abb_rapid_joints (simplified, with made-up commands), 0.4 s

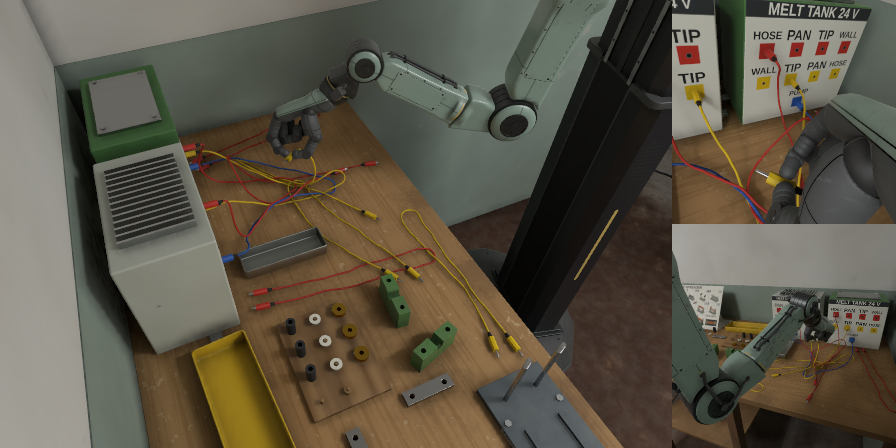R joints 9 4 114 6 -74 30, 624 -24 125, 21 37 -91, 87 -50 0, 0, tips 22 44 128, 24 67 131, 8 54 75, -13 52 67. Torso joints 730. Base. Camera 647 813 827, -10 -66 -74, -99 15 -1
MoveAbsJ [9.3,3.9,113.6,6.3,-74.3,29.6], v10, fine, tool0;
g_MoveTo 0.0;
Set_thumb [22.4,43.8,128.3];
Set_index [24.5,67.2,131.1];
Set_middle [8.3,53.9,75.3];
Set_ring [-13.4,52.2,67.2];
Set_torso [729.7];
Set_base [0.0,0.0,0.0];

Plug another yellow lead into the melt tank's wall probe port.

MoveAbsJ [3.1,9.9,108.2,-10.4,-75.8,50.7], v200, fine, tool0;
Set_thumb [25.6,61.8,118.3];
Set_index [28.5,50.2,120.1];
Set_middle [8.3,53.3,75.2];
Set_ring [-13.4,52.3,67.2];
